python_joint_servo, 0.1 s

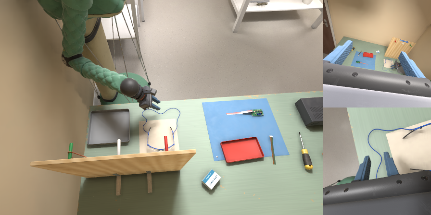R joints -27 0 41 131 -139 78 -36, 388 -511 95, 61 6 -79, 11 -99 0, 32. L joints 68 28 -17 106 -78 77 -8, 724 111 875, 15 -97 -21, -99 -16 4, 110. Torso joints 878. Camera 452 -1020 996, -4 48 -88, 100 10 1
right.servo_j([-0.475, -0.007, 0.707, 2.290, -2.432, 1.355, -0.631])
right.gripper.move(0.032)
left.servo_j([1.187, 0.491, -0.300, 1.857, -1.356, 1.352, -0.148])
left.gripper.move(0.110)
torso.move(0.878)

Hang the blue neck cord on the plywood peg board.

right.servo_j([-0.472, -0.014, 0.697, 2.269, -2.443, 1.335, -0.644])
